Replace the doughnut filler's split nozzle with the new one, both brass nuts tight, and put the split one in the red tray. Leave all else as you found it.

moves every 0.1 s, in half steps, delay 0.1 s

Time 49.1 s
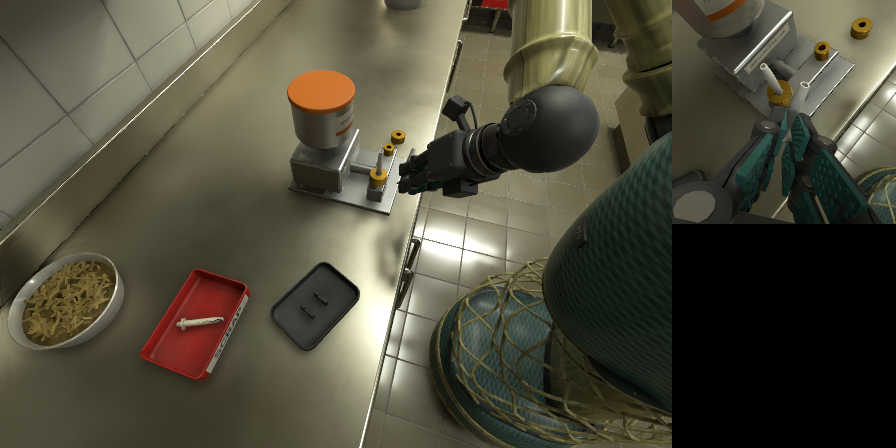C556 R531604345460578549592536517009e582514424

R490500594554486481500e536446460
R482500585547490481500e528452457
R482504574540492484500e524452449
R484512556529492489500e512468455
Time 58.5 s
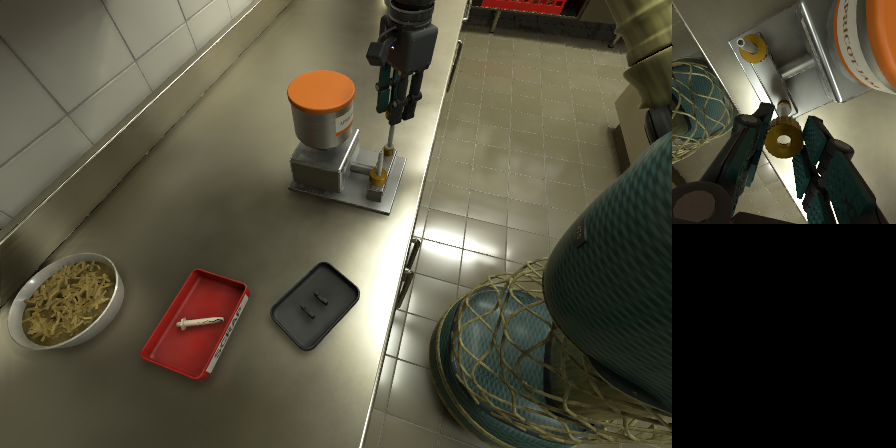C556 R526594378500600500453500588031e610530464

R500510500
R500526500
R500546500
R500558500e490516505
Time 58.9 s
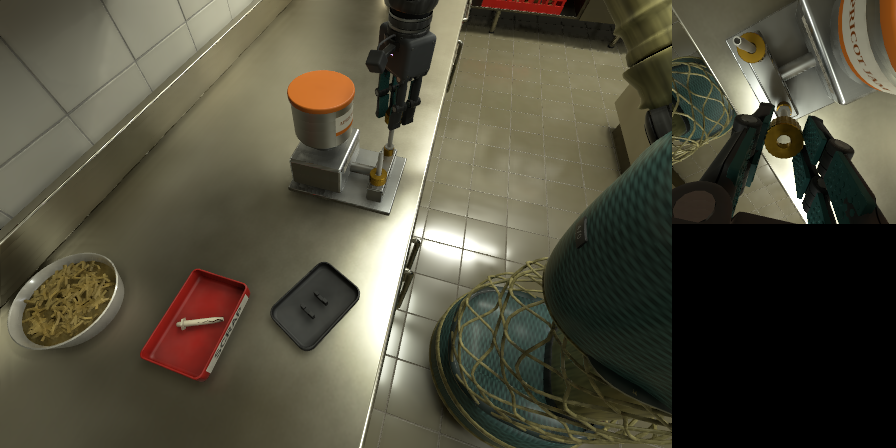C556 R526598378500600500453500588031e610531464

R498562499e490518505
R500560500e487520506
R500546500e490516505
R500528500
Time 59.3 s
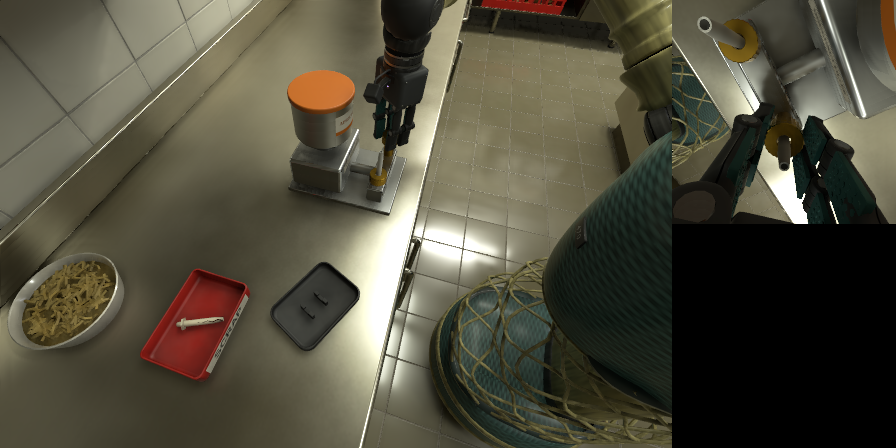C556 R526612378500600501453500588031e607535465

R501518498
R501514498
hold
hold
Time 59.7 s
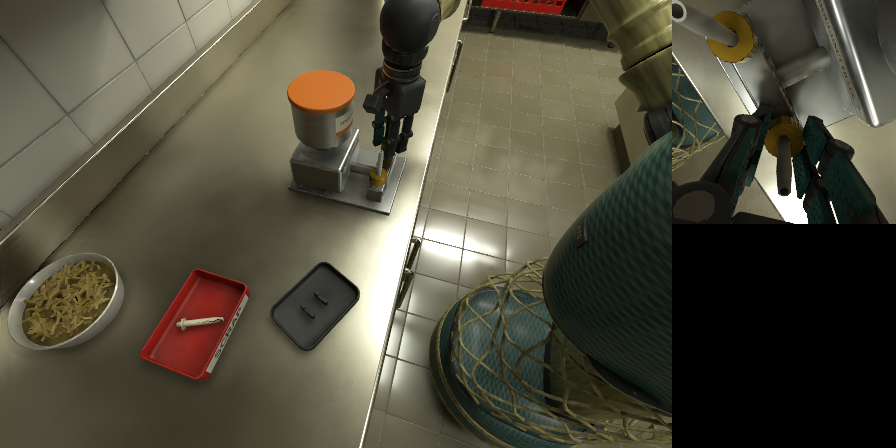C556 R526615378500600500453500588031e606537466

R500502500500540500500
R500502500500582500500
R500502500500602500500
R500502500500606500500
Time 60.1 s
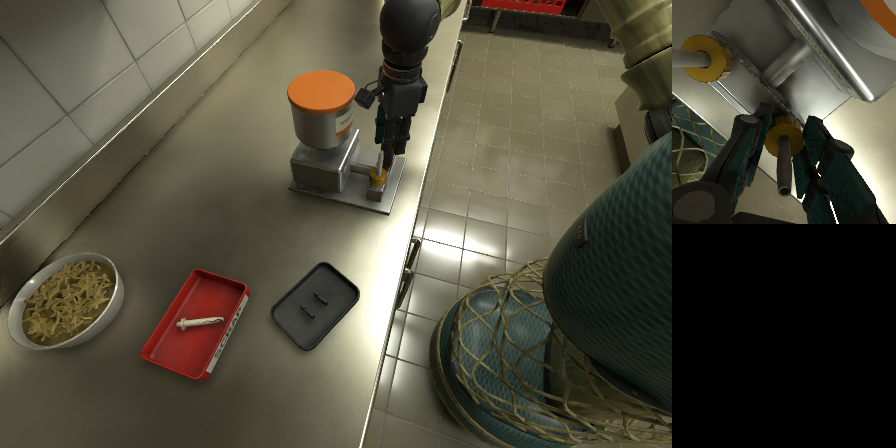C556 R526615378500600500490500600031e606534464

R501502498500608500500
R501502498500610500500e513452471
R501502498499610502500
R501502498499610502500
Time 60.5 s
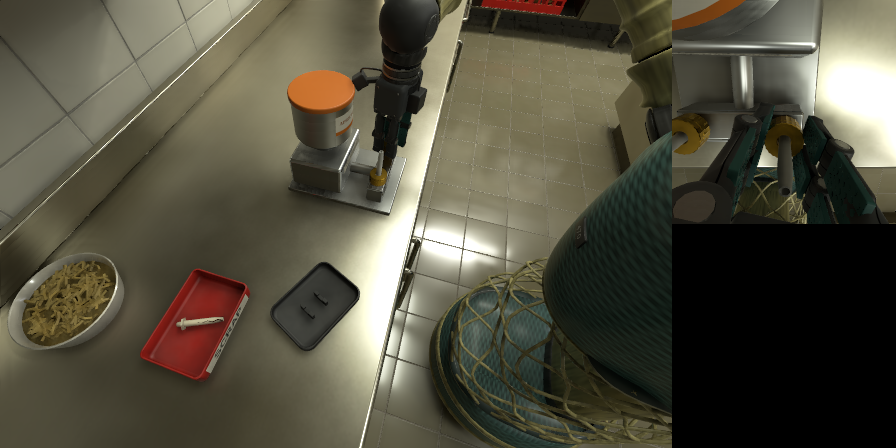C556 R526615378500600500566500575031e609524459

R501502498500610500500e514446460
R501502498498612499500
R501502498499612502500
R501502498499610502500e513440445
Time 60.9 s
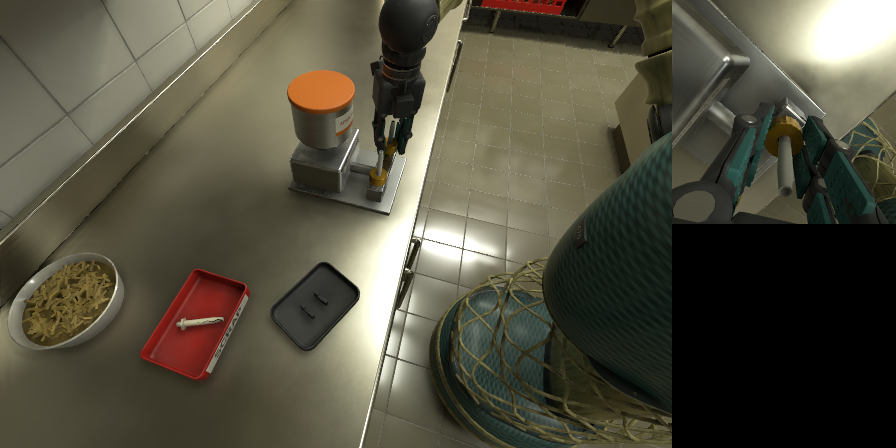C556 R526615378500600500600500491031e612510448

R501502498500610500500
R501502498500612500500e512440432
R501502496500612500500
R501502496500606500500e511444421
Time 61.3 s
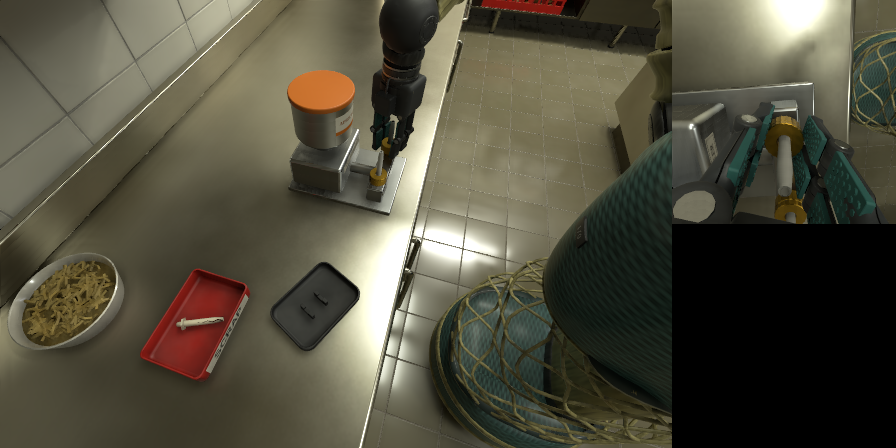C556 R526615379500600500568500427031e614501438

R501502496500568500500
R501502496500526500500
hold
hold
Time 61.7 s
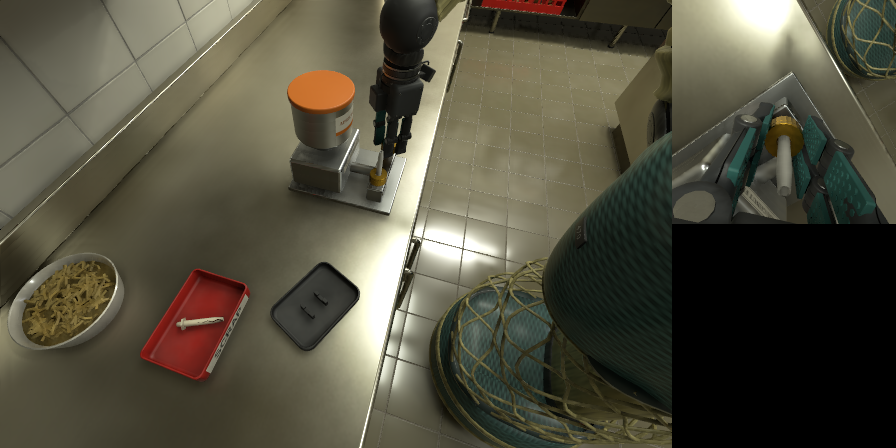C556 R526615379500600500533500405031e615493427

R501498498500500500500
hold
hold
hold
R500498500500500500500
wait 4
R501500498500456500511
R501502498500414500500
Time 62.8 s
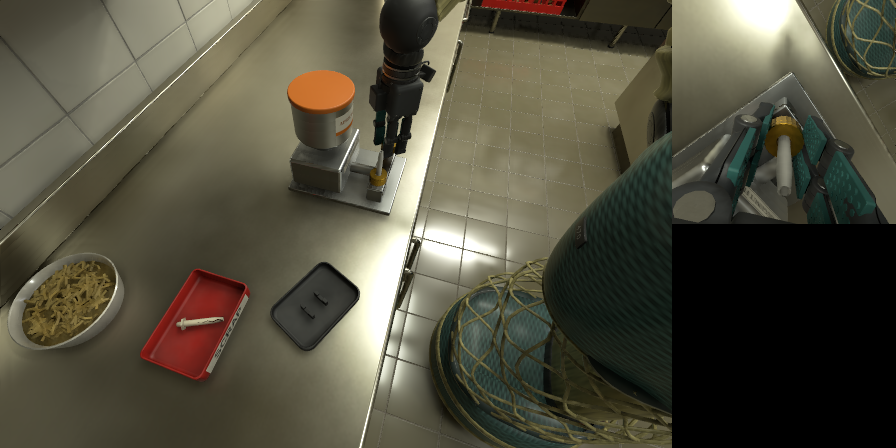C556 R526615379500600500544500410032e615495430

R503502499500396500500e490552571
R501502498500390500500
R499500496500390500500
R500500500500390500500e489556555
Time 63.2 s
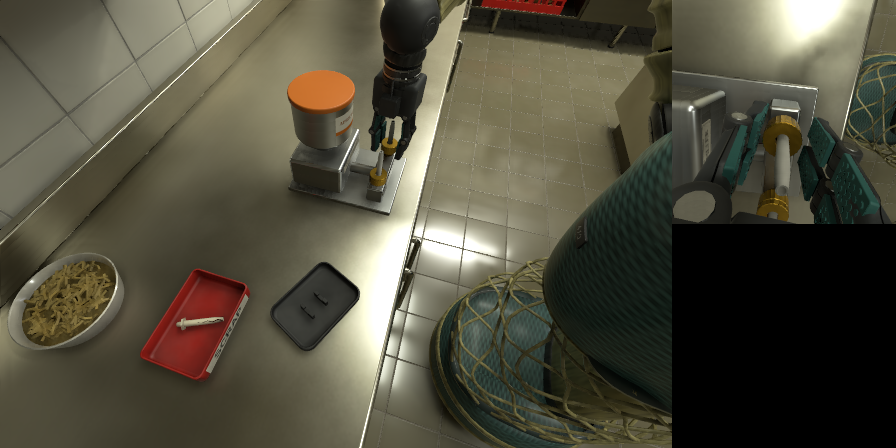C556 R526616378500600500595500469042e613507445

R499500502500390500500
R501500498500390500500
R500500500500390500500
R500502500500390500500
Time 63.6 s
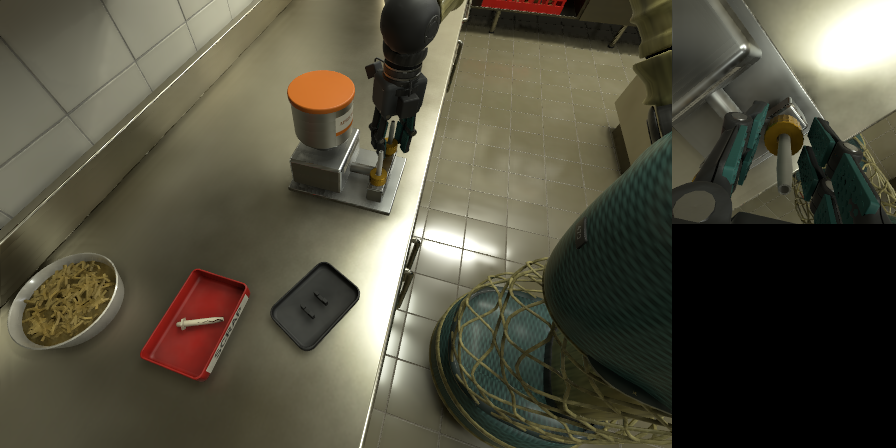C556 R526616378500600500592500540042e611516453

R500500500500388500500e487546529
R501500498502388501500
R501500498502392501500
R500500500500394500500
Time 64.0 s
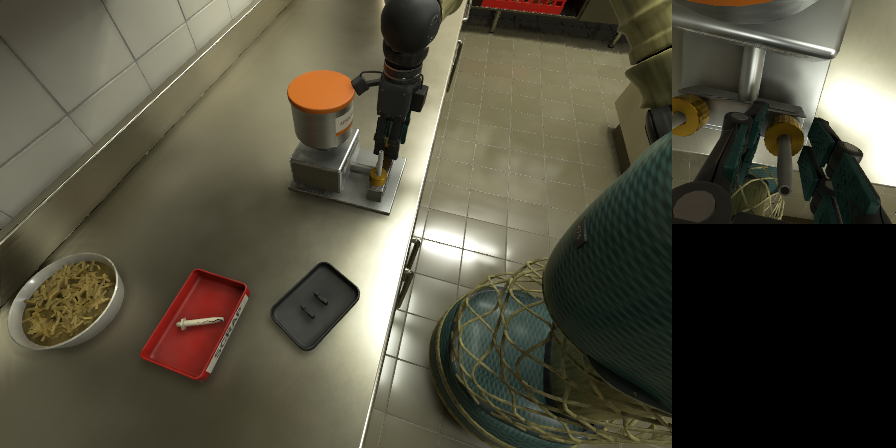C556 R526615378499600500532500595042e609527461

R498500499501394498500
R500500500501400498480
R501500498500464500500
R500500500500546500500
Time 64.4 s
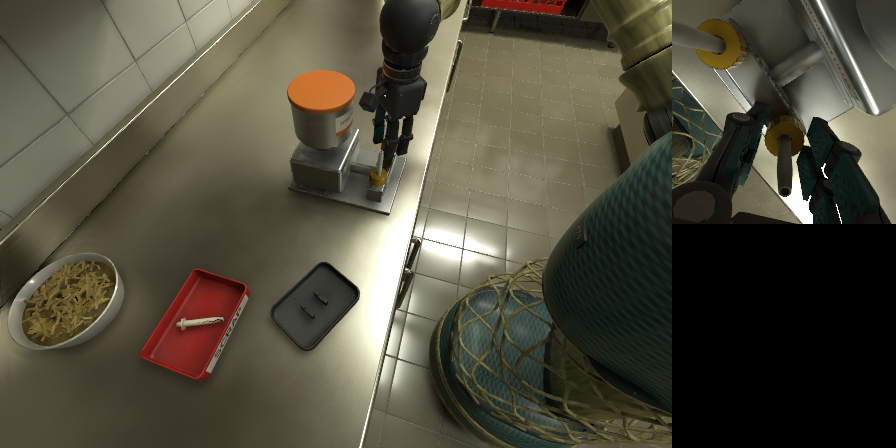C556 R526616378500600500461500592033e606536466

R501500498500592500500
R501500498500604500500
R501500498500608500500
R500500500500610500500e513448469
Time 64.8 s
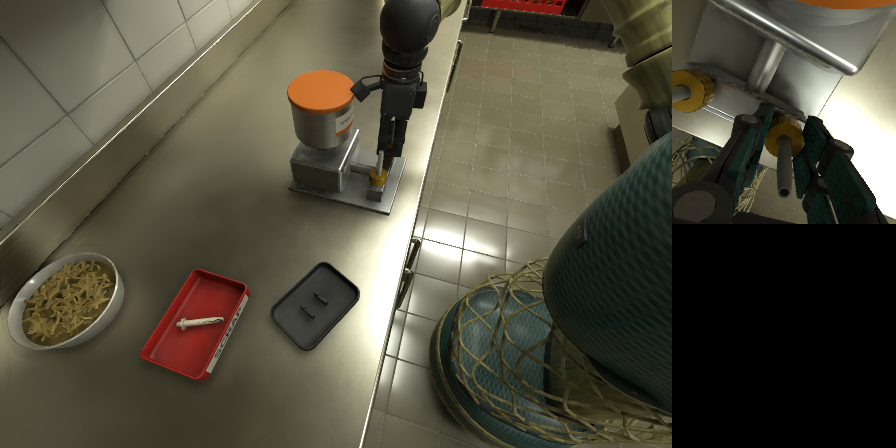C556 R526616378500600500526500597031e607531463

R500500500500610500500
R500500500500610500500
R502500501500612500500
R502500501500612500500
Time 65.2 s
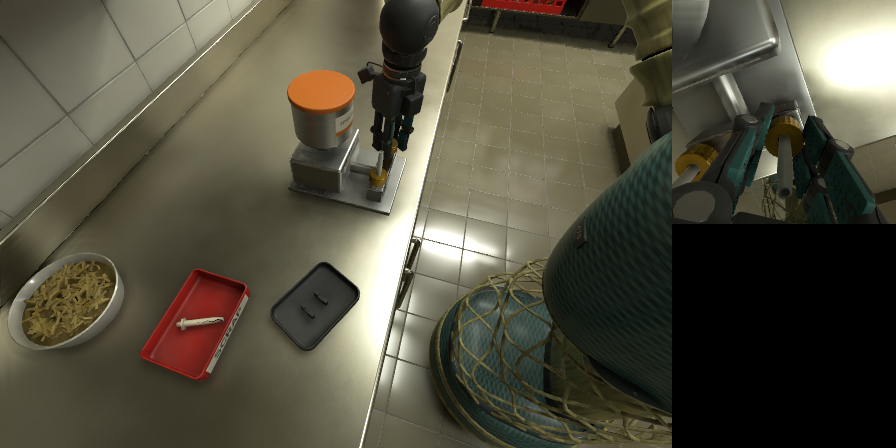C556 R526616378500600500589500546031e610520456

R502500501500610500500e515442452
R502500501500610500500
R503500499500612500500
R503500499500612500500e513440434
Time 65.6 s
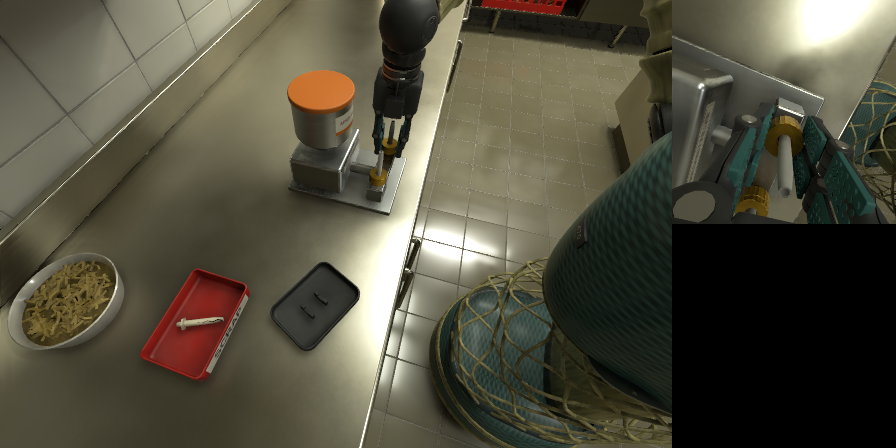C556 R526616378500600500589500455031e613506443

R503500499500610500500
R503500499500608500500
R503500499501578498500e509458439
R503500499501534498500
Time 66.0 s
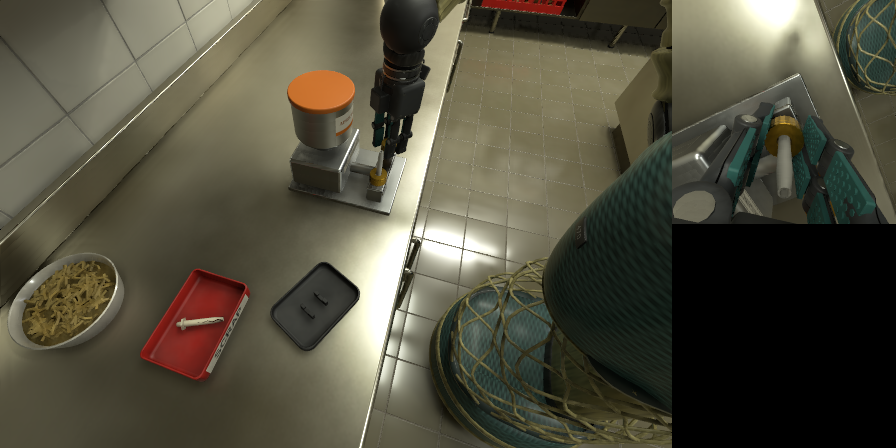C556 R526616379500600499540500408031e615497432

hold
hold
R500500500500500500500
hold
hold
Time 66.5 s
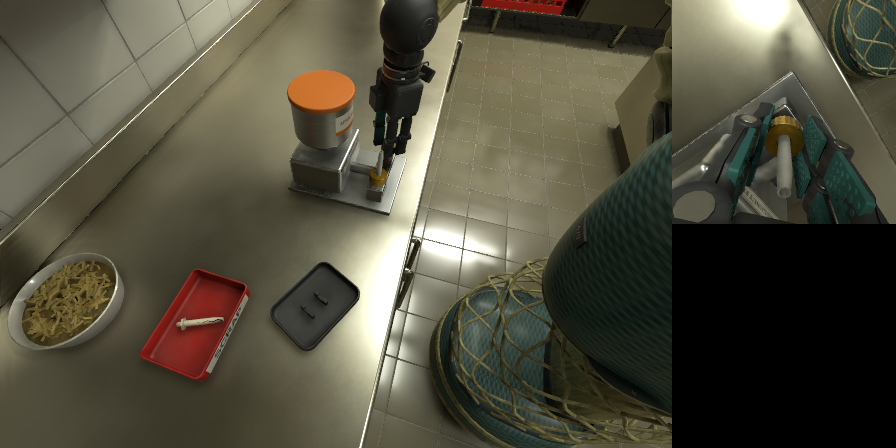C556 R526616379500600500532500405031e615494428

hold
R500500500500500500500
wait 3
R503500499500456500511
R503500499501414498500
R501502503501396498500e490554571
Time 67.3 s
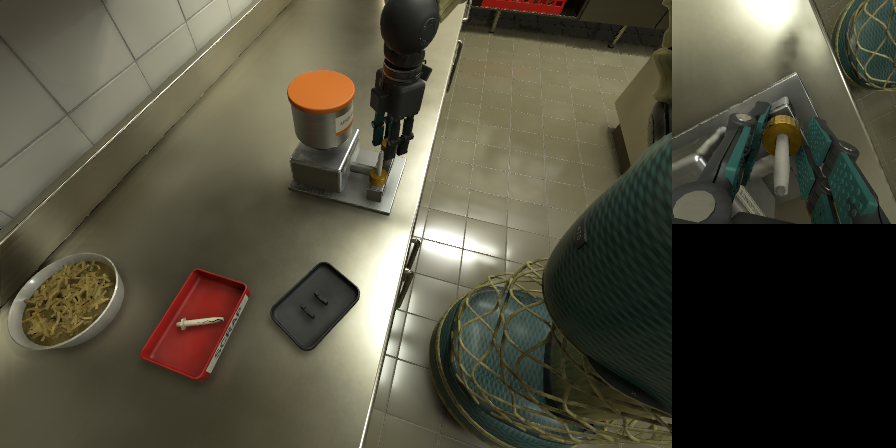C556 R526616378500600500552500415042e615496431

R500500500500392500500
R501498496500390500500
R500500500500390500500e488556557
R499502502500390500500
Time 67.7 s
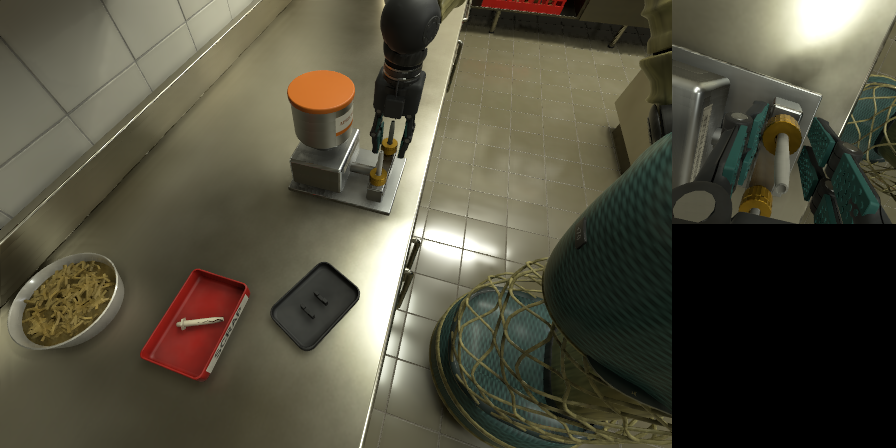C556 R526615378500600500598500479042e613508446

R500500500500390500500
R500500500500390500500
R498502499500390500500e486548533
R499502497500388500500
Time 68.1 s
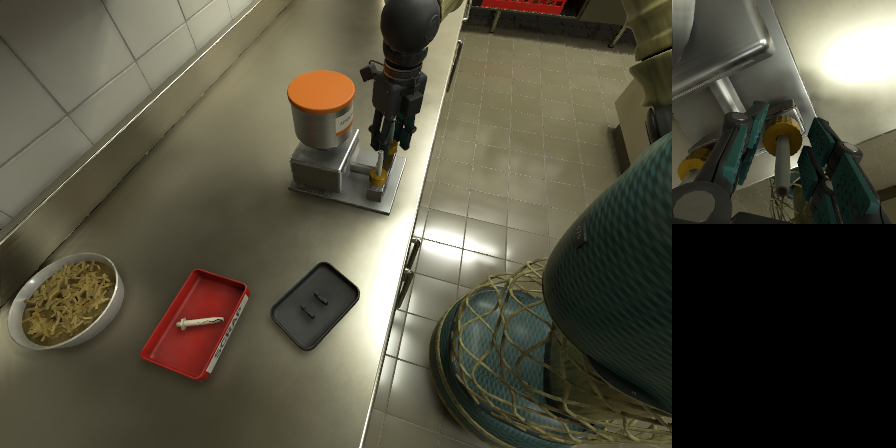C556 R526616379500600500581500558042e610521456

R501500498502388501500
R502500501502392501500
R500500500501394498500
R499500497501394498500
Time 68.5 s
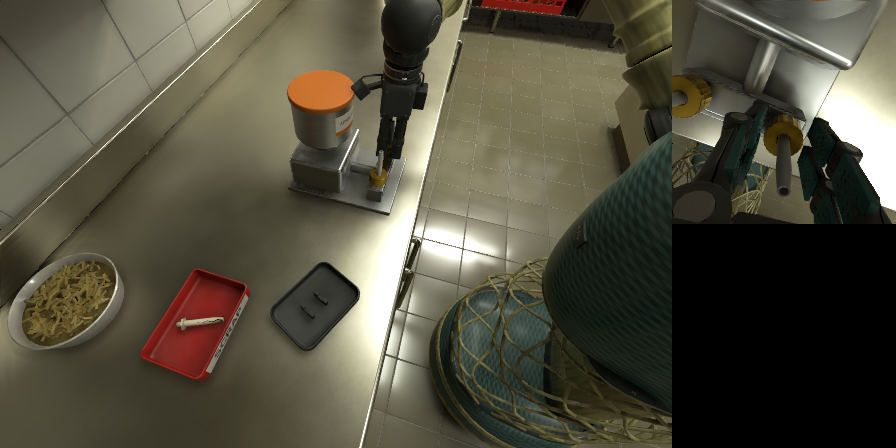C556 R526616379500600500512500599042e608531463

R499500497500400500480
R500500500500464500500
R500500500500546500500
R501500498500592500500
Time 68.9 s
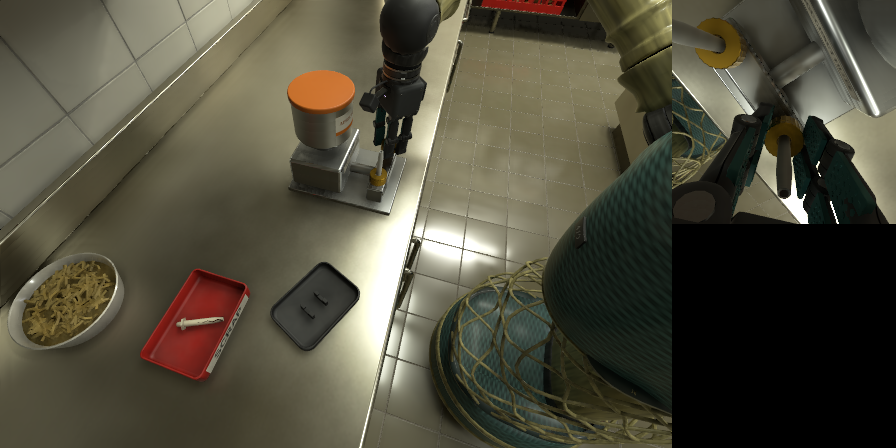C556 R526616378500600500469500595031e606538466

R501500498500604500500
R500500500500608500500e512450472
R500500500500610500500
R500500500500610500500
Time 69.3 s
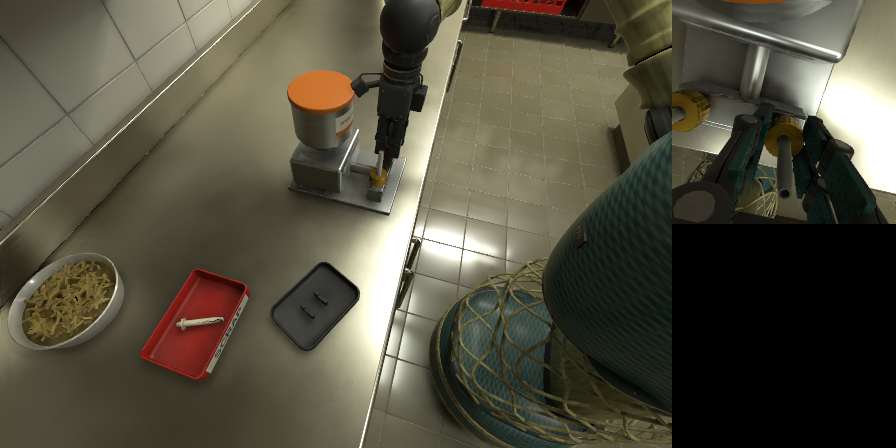C556 R526616378500600500545500589031e608529462

R500500500500612500500
R500500500500612500500e513448462
R500500500500610500500
R500500500500610500500
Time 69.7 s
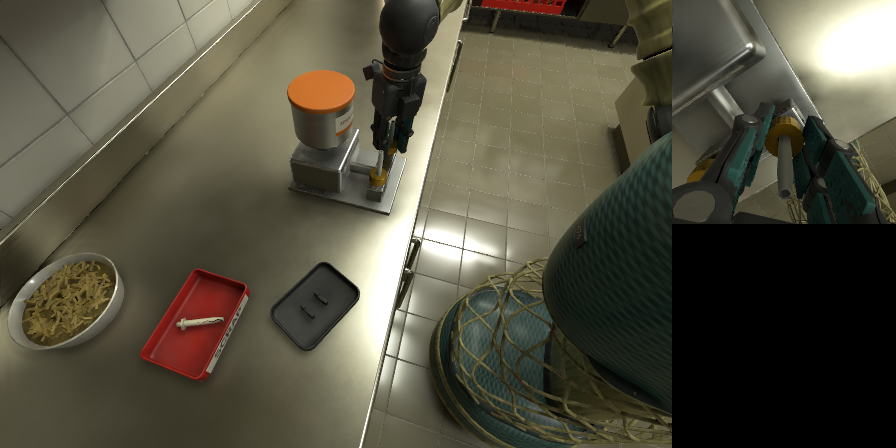C556 R526616378500600500596500527031e610518454

R500500500500612500500e514442448
R502500501500612500500
R502500501500610500500e514440437
R502500501500610500500
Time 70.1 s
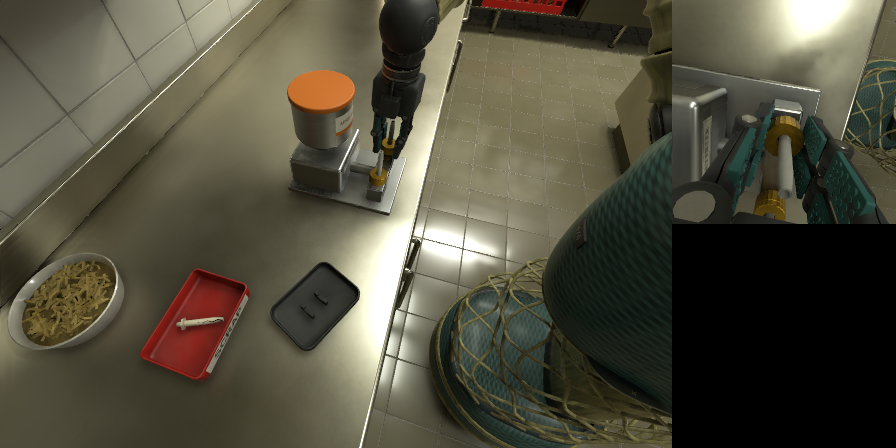C556 R526616378500600500584500446031e613507444

R502500501500610500500
R502500501500578500500
R502500501501534498500
hold
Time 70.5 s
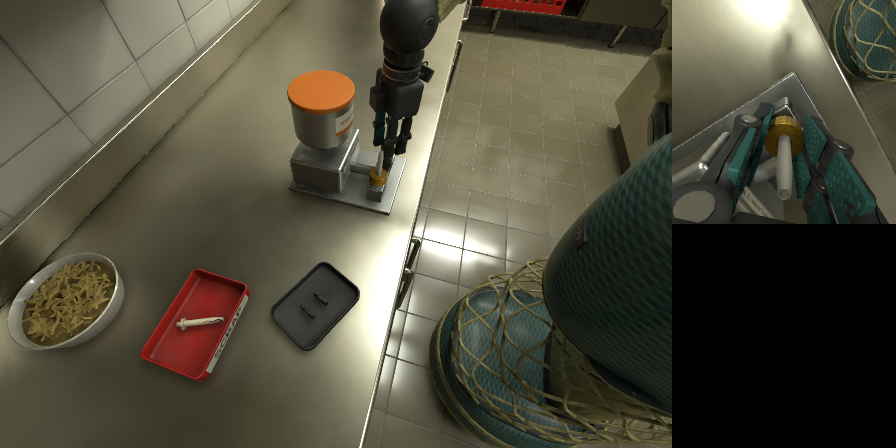C556 R526616379500600499533500406031e615496430

hold
R502500501500458500511e496516524
R503500499502416501500
R500500500503396499500
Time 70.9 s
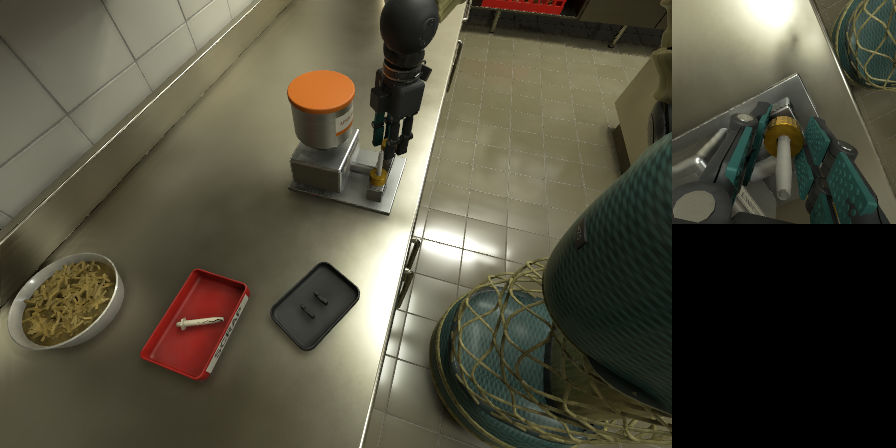C556 R526616379500600500551500414042e615497432

R498500499501390498500
R498500499500388500500e488560564
R502500501500390500500
R503500499500390500500
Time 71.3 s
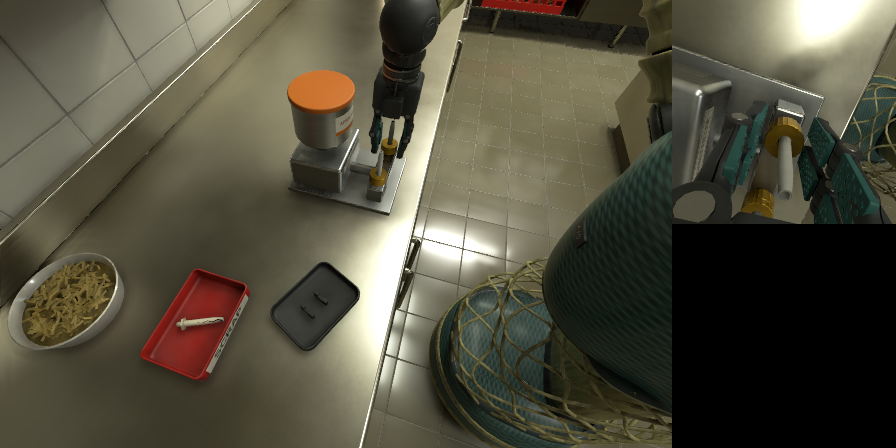C556 R526616379500600500598500479042e612509446

R499502497501390498500
R500502500501390498500e487550536
R500500500500390500500
R501498498500388500500
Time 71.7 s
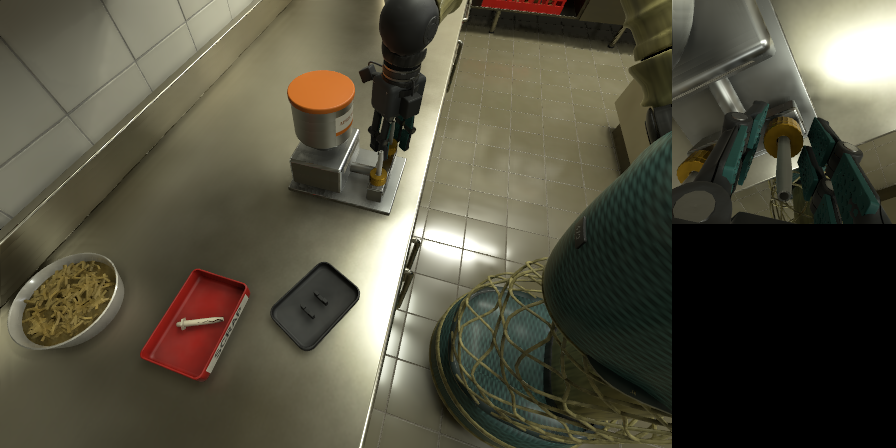C556 R526616379500600500581500558042e610521456

R501500498500390500500
R498502499500392500500
R501502498500394500500
R500500500502394501500
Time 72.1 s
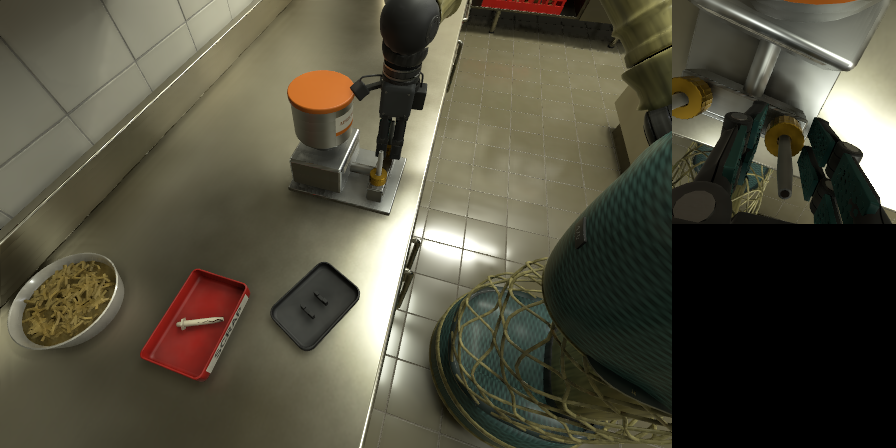C556 R526616378500600500512500599042e607532463

R500500500502400501480
R501500498501464498500
R501500498500544500500
R501500498500590500500
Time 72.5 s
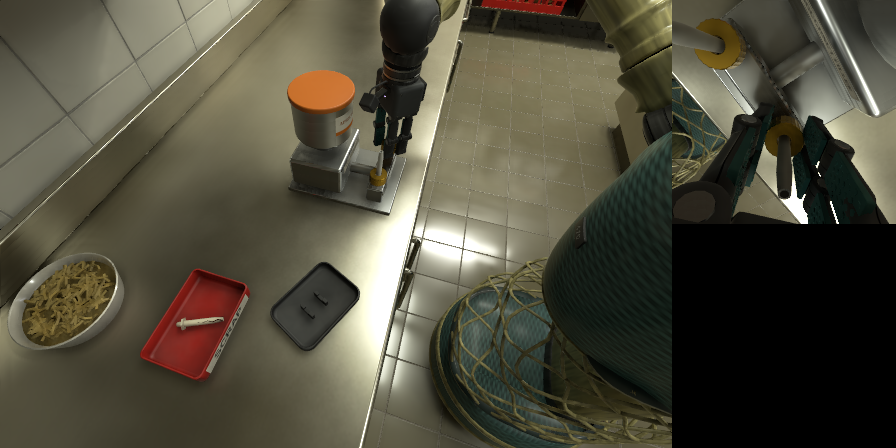C556 R526616378500600500470500595031e606538466

R500502500500604500500e511454476
R500502500500608500500
R500502500500612500500
R500502500500612500500
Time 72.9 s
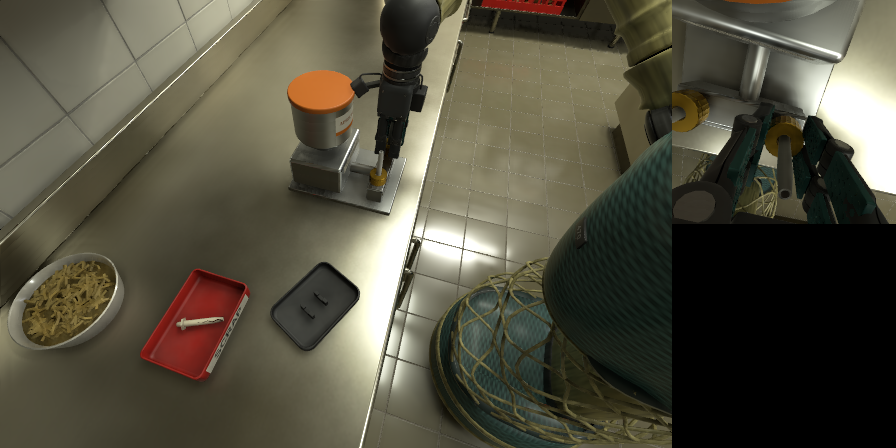C556 R526616378500600500554500584031e608527460

R500502500500612500500
R500502500500610500500e515448465
R500502500500610500500
R500502500500612500500
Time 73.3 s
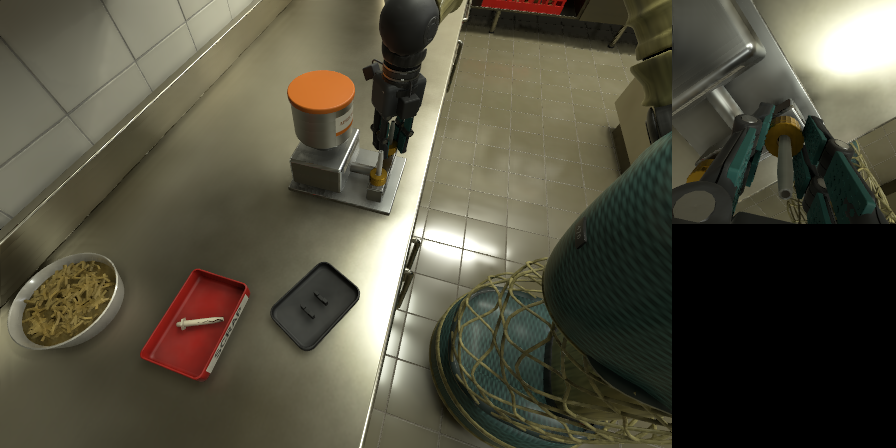C556 R526616378500600500596500527031e610519455

R500502500500612500500e515444452
R502502501500610500500
R502502501500610500500e513440439
R502502501500610500500
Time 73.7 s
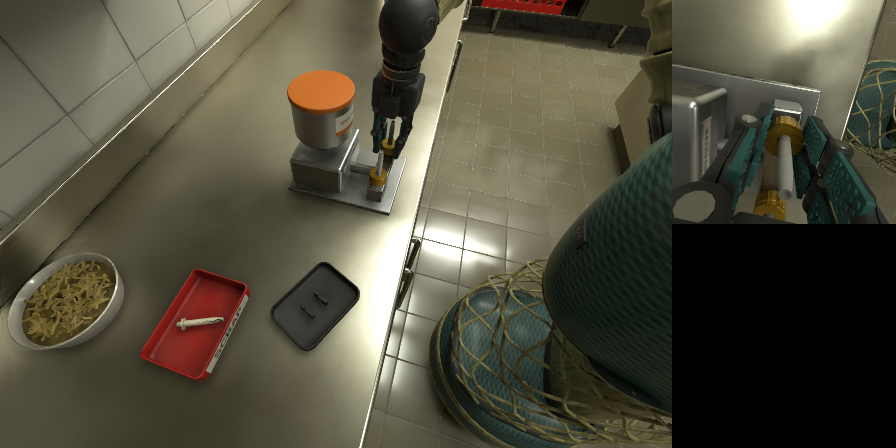C556 R526616378500600499578499438031e613504441

R502502501500610500500
R500502500500578500500
R500500500503534499500
hold
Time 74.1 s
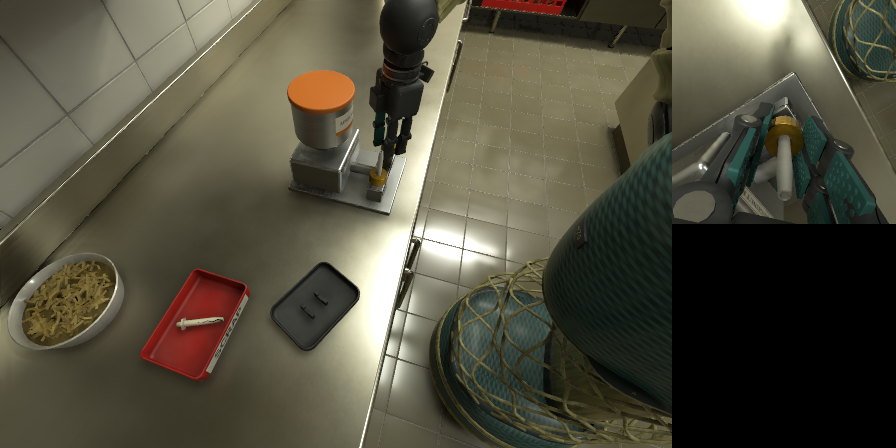C556 R526616379500600499534499406031e615497432

hold
R502500501500458500511e496516522
R503500499500416500500
R502500501502396501500
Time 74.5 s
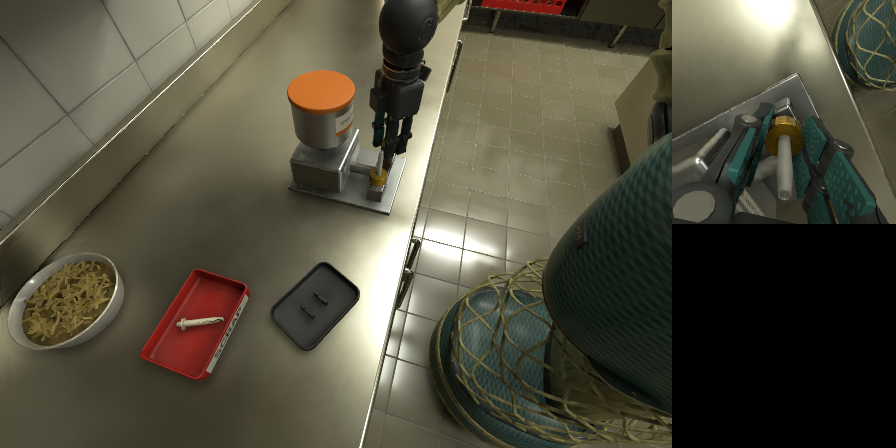C556 R526616379500600500551500414034e615498433

R500502500502390501500
R499502497500388500500e487558559
R498500499500390500500
R500500500500390500500
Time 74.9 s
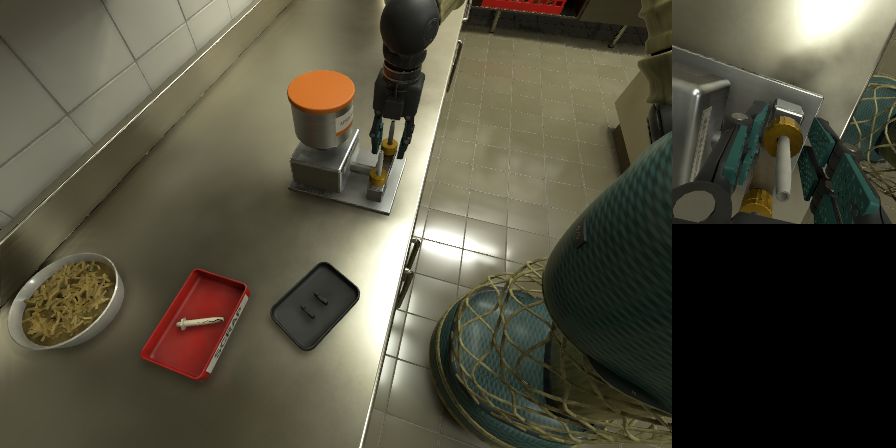C556 R526616378500600500598500479042e612510447

R500500500501390498500
R500502500501390498500
R501500498500390500500e489548532
R501500498500388500500
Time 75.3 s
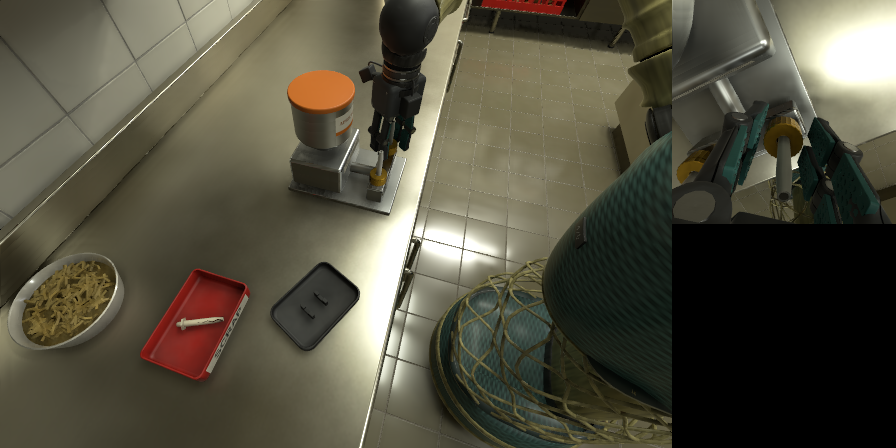C556 R526616379500600500581500558042e609522457

R501500498500390500500
R498502499500392500500
R500502500500394500500
R500500500502394501500
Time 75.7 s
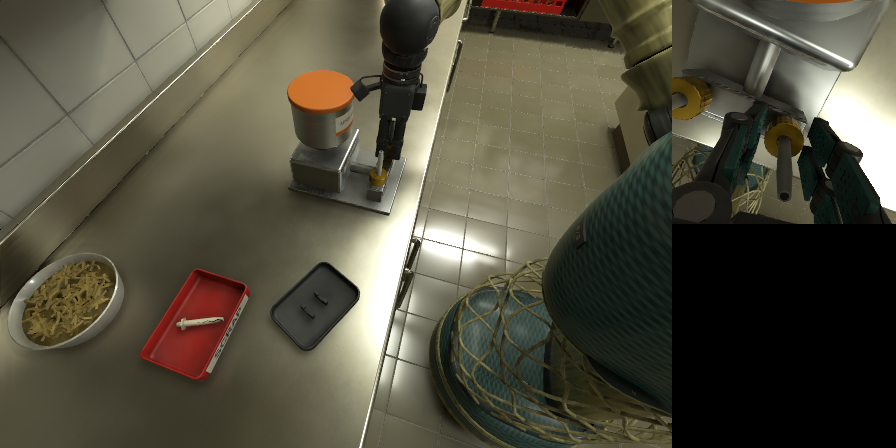C556 R526616378500600500512500599042e607532463

R501500498502400501480
R501500498500464500500
R500500500500544500500
R501500498500590500500
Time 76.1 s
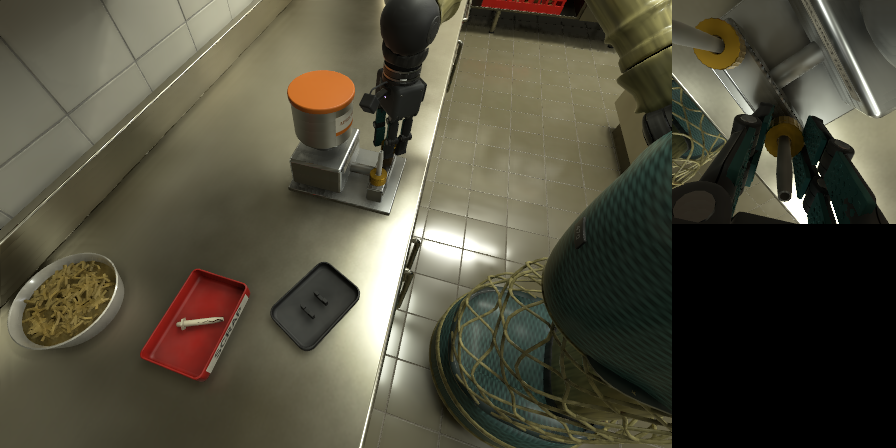C556 R526616378499600500469500595031e606539467

R500500500500606500500
R500500500500610500500e511450474
R500500500498610499500
R500500500498610499500
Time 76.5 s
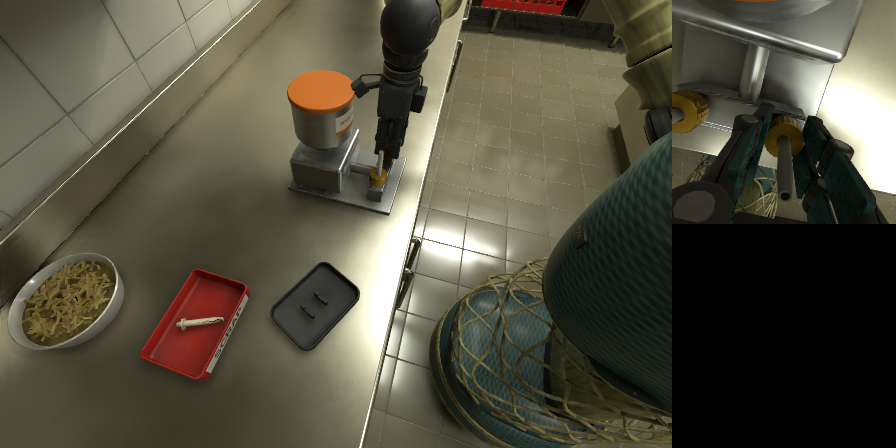C556 R526616378500600500545500589031e607530462

R500500500498612499500
R500500500500612500500e513446462
R500500500500612500500
R500500500500610500500
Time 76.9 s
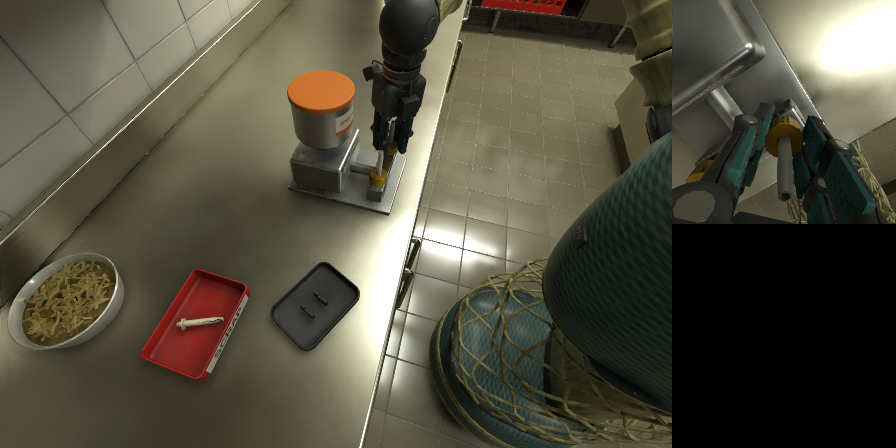C556 R526616378500600500596500526031e610520455

R500500500500610500500e513444452
R500500500500610500500
R500500500500610500500
R502500501500612500500e513440433
